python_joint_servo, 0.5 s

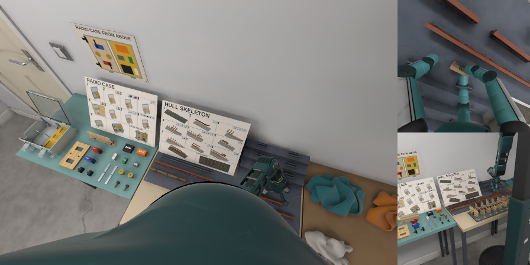R joints 32 15 65 -40 -68 -101, 385 -269 837, 1 0 -100, 17 99 0, 39, tips 0 -63 152, 9 5 154, -8 5 153. Torso joints 835. Base. Camera 98 11 1716, 52 9 -85, 16 -99 0
arm.servo_j([0.562, 0.258, 1.135, -0.697, -1.179, -1.757])
arm.gripper.move(0.039)
arm.move_thumb(0.000, -0.063, 0.152)
arm.move_index(0.009, 0.005, 0.154)
arm.move_middle(-0.008, 0.005, 0.153)
torso.move(0.835)
base.move(0.000, 0.000, 0.000)

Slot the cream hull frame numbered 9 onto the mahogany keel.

arm.servo_j([0.575, 0.258, 1.262, -0.673, -1.387, -1.707])
arm.gripper.move(0.024)
arm.move_thumb(0.000, -0.063, 0.153)
arm.move_index(-0.002, -0.001, 0.148)
arm.move_middle(0.005, -0.003, 0.145)
